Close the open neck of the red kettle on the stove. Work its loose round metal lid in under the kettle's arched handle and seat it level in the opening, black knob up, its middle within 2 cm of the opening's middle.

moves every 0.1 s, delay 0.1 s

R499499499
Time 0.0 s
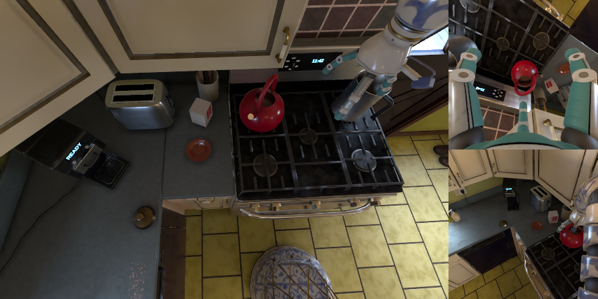C567 R580597330500600500400500501142t500418647i571541647m429541647e631535289

R499500498
R499503498e499504501
R499508498e500509500
R499513499e500515501
R499518499e499518501
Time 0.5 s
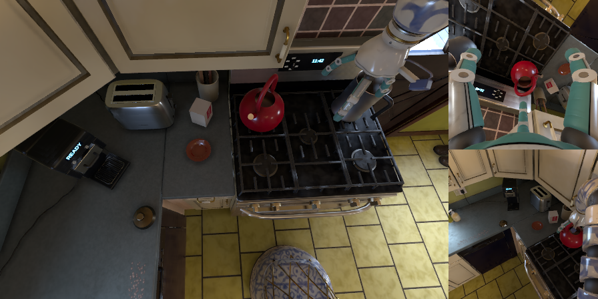C567 R580600330500600500400500501142t500418647i571541647m429541647e631537289

R499522499e499521501
R499527498e500525500
R500531498e500529500
R500531498e500531500
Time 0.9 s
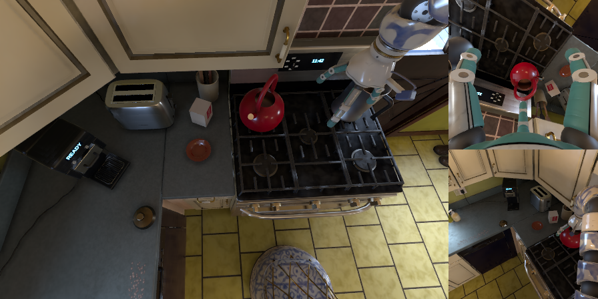C567 R580609330500600500400500501142t500418647i571541647m429541647e631546289

R500530499e500530501
R499527499e499527500
R499526499e499527501
R499525499e499527501
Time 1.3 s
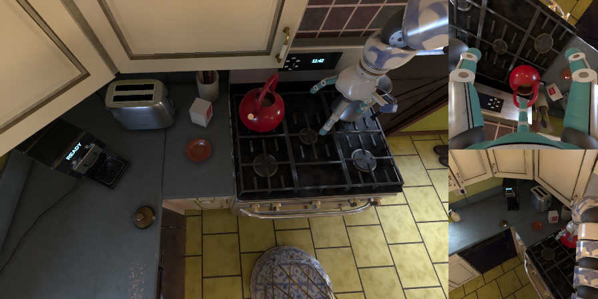C567 R580618330500600500400500501142t500418647i571541647m429541647e631554289

R500528499e500529501
R499528499e500529500
R499529498e500529500
R499528498e499528500
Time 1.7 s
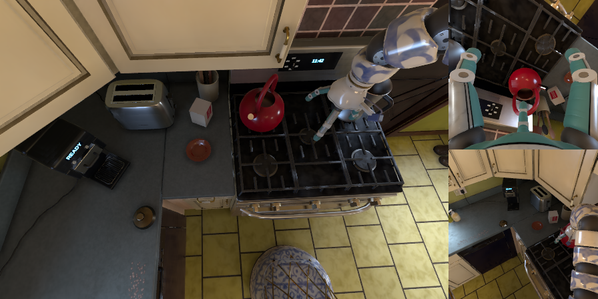C567 R580628330500600500400500501142t500418647i571541647m429541647e631563289

R499526498e499527500
R500526499e500528501
R500527499e500528501
R499528499e499528500
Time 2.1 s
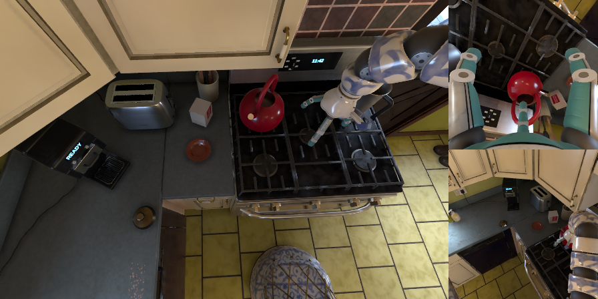C567 R580637330500600500400500501142t500418647i571541647m429541647e631573289

R499528499e499528501
R499527499e499529501
R499527499e499528500
R499528499e500529500
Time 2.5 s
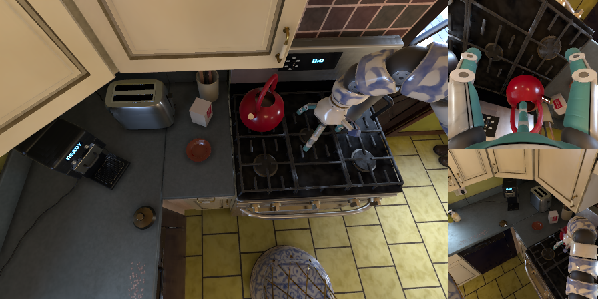C567 R580649330500600500400500501142t500418647i571541647m429541647e631585289

R499529498e500529500
R500529498e500530500
R500527499e500528501
R500525499e500527501
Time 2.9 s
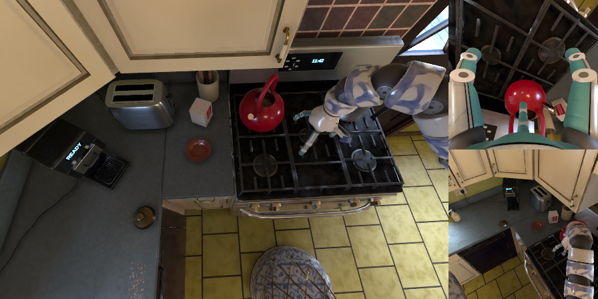C567 R580658330500600500400500501142t500418647i571541647m429541647e631593289

R499526499e499527501
R499528499e499528500
R499527499e499528500
R499524499e499526501
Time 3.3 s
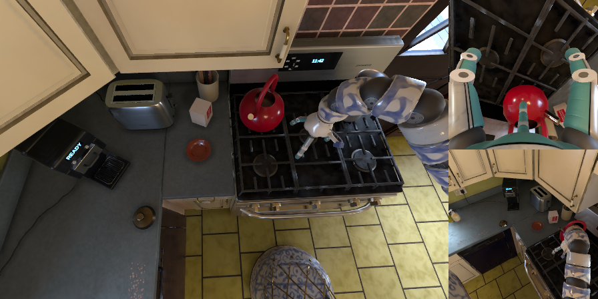C567 R580667330500600500400500501142t500418647i571541647m429541647e631603289

R499519499e500523501
R499514499e500518501
R499509498
hold
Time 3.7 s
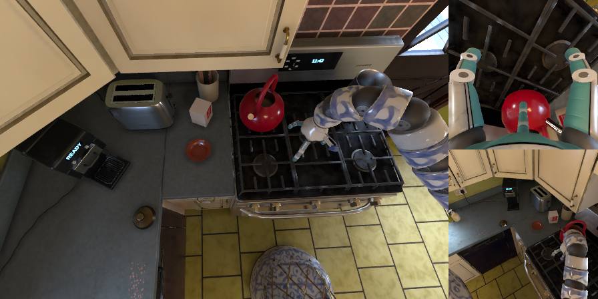C567 R580674330500600500400500501142t500418647i571541647m429541647e631611289

hold
hold
R493500496499501501500t500507500i494497500m506497500
R486501492498503503500t500512500i490494500m510494500
R475502485497505506500t500511500i490494500m510494500
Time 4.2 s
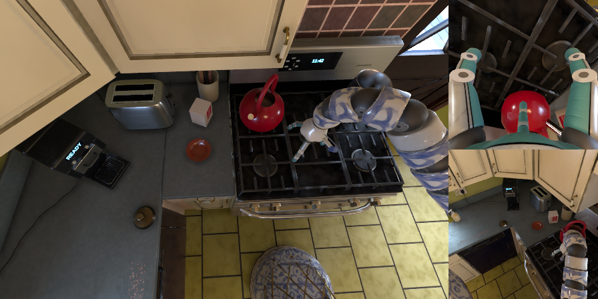C567 R579674329499600499400499501139t500423647i567539647m433539647e630613289

R466502480495508508500t500509499i491495499m509495499
R456503474494510511500t500506500i491495500m509495500
R450504470492511513500t500505500i490495500m510495500
R445505467492512514500t500505500i490494500m510494500
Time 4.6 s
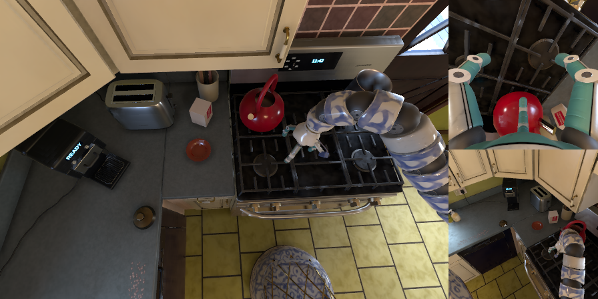C567 R566675322489599494401489511112t500434647i555532647m445532647e626618289

R445505467492513514500t500507500i490494500m510494500
R444505466492513515500t500508500i490494500m510494500e488524490
R446504467492513515500t500508500i490494500m510494500
R456502473494511513500t500508500i490494500m510494500
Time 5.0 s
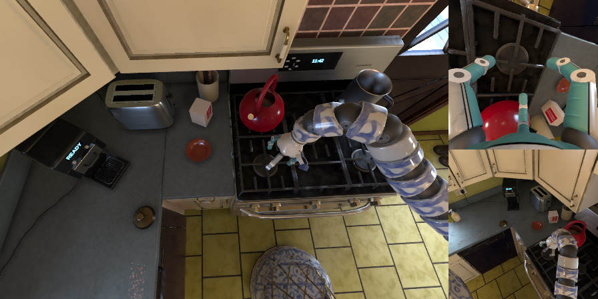C567 R549677312473596488406477526090t500442647i544525647m456525647e622625287

R468501480496508509500t500509500i490494500m510494500
R477501486498505507500t500509500i489494500m511494500
R481501488498504506500t500511500i490494500m510494500
R482501489498504506500t500512500i495497500m505497500e495517493
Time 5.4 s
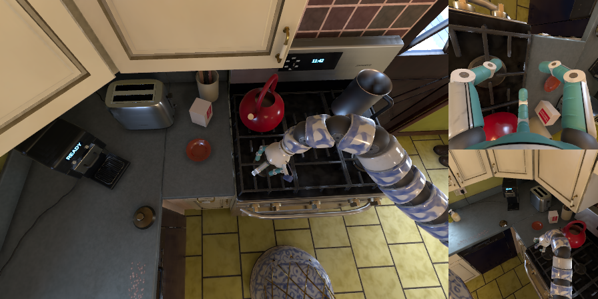C567 R536678304461591486413468537064t500453647i532518647m468518647e619630283

R481501489498505505500t500512500i497498500m503498500e489523490
R480501488498505505500t500506500e482531487
R480502487497505505500t500505498i490494497m510494497e480533485
R481502487498505505500t500504500i499500500m501500500e478532482
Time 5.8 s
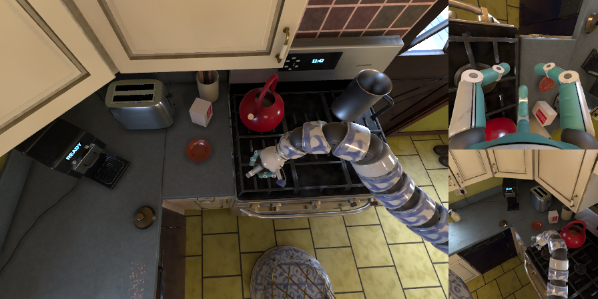C567 R528678300454587486418463544046t500466647i526515647m474515647e614640279

R480503488498505505500t500506499i494497498m506497498e479528482
R480502487498505505500t500501501i504502501m496502501e479525481
R479502487498505505500t500501501e478523480
R475502484497506507500e474527475
